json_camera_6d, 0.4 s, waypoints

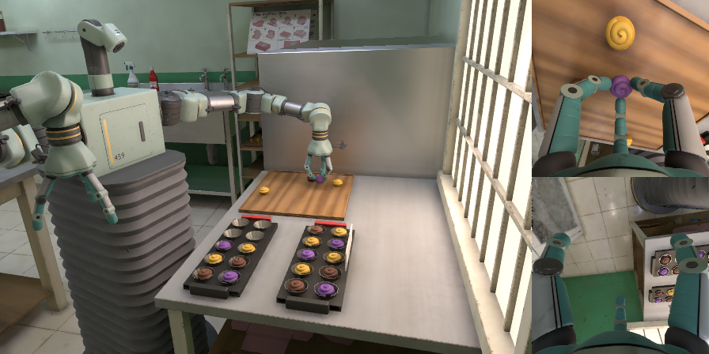R -380 72 838, 5 93 35, 81 -24 54, 142, tips 0 -82 147, 71 41 147, -71 41 147. L 211 -5 1579, 5 93 35, 57 26 -78, 32, tips 0 25 146, 20 -12 146, -21 -11 146. Base. Camera 623, -5 -93 -35
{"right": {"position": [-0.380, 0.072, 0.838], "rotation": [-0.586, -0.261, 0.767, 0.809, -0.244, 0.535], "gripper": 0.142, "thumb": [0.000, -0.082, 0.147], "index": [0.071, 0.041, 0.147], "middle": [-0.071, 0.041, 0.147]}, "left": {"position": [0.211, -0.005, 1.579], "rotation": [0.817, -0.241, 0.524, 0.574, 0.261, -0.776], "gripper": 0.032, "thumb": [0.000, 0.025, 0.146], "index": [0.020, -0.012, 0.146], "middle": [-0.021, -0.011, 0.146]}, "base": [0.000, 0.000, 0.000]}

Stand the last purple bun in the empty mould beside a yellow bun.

{"right": {"position": [-0.380, 0.072, 0.838], "rotation": [-0.586, -0.262, 0.767, 0.809, -0.245, 0.535], "gripper": 0.142, "thumb": [0.000, -0.082, 0.147], "index": [0.071, 0.041, 0.147], "middle": [-0.071, 0.041, 0.147]}, "left": {"position": [0.127, 0.019, 1.445], "rotation": [0.817, -0.242, 0.523, 0.574, 0.262, -0.776], "gripper": 0.017, "thumb": [0.000, 0.021, 0.145], "index": [0.015, -0.009, 0.145], "middle": [-0.017, -0.009, 0.144]}, "base": [0.000, 0.000, 0.000]}
